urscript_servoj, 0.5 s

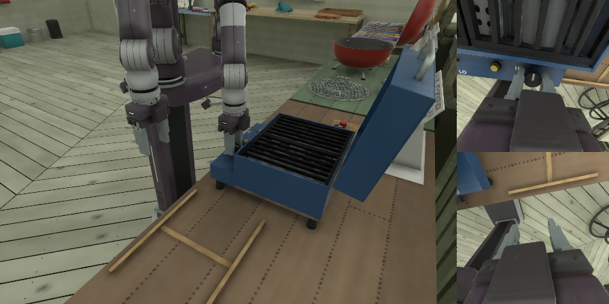R joints 56 9 20 133 1 19 -57, 199 -398 216, 0 1 -100, 0 -100 -1, 60. L joints -56 52 5 88 -1 34 55, 318 -194 131, 1 0 -100, -3 -100 0, 35. Torso joints 723. Base. Camera 674 -804 594, -43 70 -56, 85 52 0
servoj([0.9849, 0.1531, 0.3478, 2.3143, 0.0091, 0.3335, -0.9912]) # right
rq_move(91) # right
servoj([-0.9802, 0.9104, 0.0938, 1.5399, -0.0137, 0.5911, 0.9597]) # left
rq_move(160) # left
set_torso([0.723])
set_base([0.000, 0.000, 0.0000])

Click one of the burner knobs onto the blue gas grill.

servoj([-0.9785, 0.9315, 0.0934, 1.5209, -0.0138, 0.5998, 0.9577]) # left
rq_move(255) # left
